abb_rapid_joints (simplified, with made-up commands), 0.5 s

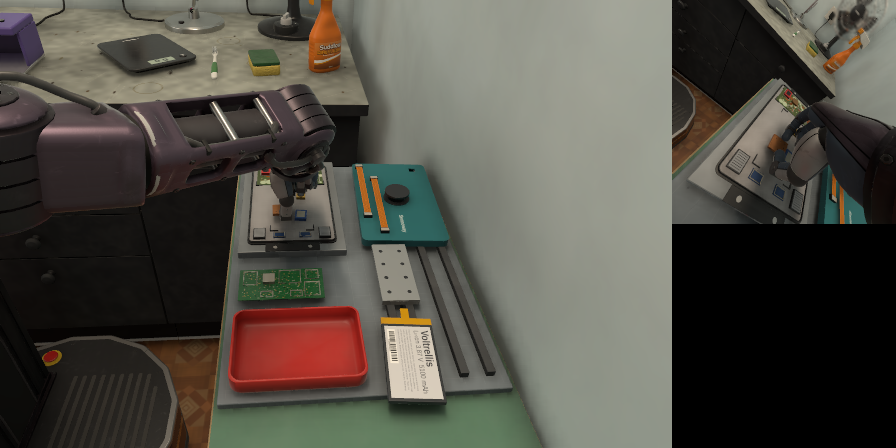R joints 87 41 -99 82 121 -57 -61, 520 -101 914, 0 -1 -100, 0 100 -1, 8, tips 15 25 91, 15 52 92, 6 38 53, -9 35 47, -18 35 42. Torso joints 651. Base. Camera 520 -646 1317, 10 78 -61, 99 -9 5
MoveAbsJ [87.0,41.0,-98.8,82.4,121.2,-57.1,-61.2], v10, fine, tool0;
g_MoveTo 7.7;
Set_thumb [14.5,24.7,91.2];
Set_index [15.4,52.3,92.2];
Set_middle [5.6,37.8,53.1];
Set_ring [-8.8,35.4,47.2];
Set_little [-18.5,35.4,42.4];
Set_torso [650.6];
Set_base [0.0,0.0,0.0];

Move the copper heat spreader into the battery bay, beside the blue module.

MoveAbsJ [86.1,40.6,-99.3,81.7,120.5,-56.7,-60.2], v30, fine, tool0;
g_MoveTo 0.0;
Set_thumb [16.3,43.5,79.6];
Set_index [18.7,33.6,79.9];
Set_middle [5.6,37.9,53.1];
Set_ring [-9.0,35.6,47.1];
Set_little [-18.1,35.5,42.2];
Set_base [-0.2,0.2,0.0];
